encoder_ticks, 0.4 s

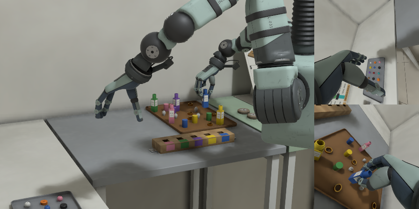R joints 132 51 -27 64 -44 -46 -63, 471 -531 892, -1 -1 -100, 75 66 -1, 15, tips 13 25 104, 20 54 105, 5 53 105, -9 34 50. L joints 170 -13 -36 129 -34 -11 -11, 433 287 1053, 0 0 -100, -100 0 0, 81, tips 13 10 103, 18 -89 104, 3 -89 105, -11 -90 102. Torso joints 680. Base. Camera -109 1373 1444, 36 -89 -29, -92 -38 0
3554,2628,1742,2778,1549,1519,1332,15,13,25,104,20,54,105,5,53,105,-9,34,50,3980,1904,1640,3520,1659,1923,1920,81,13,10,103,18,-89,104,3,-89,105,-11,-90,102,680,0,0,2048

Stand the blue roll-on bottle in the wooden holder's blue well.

3600,2600,1696,2833,1540,1536,1327,0,14,37,100,19,47,103,5,46,102,-9,35,48,3980,1905,1639,3520,1659,1923,1919,81,13,10,103,18,-89,104,3,-89,105,-11,-90,102,680,0,0,2048
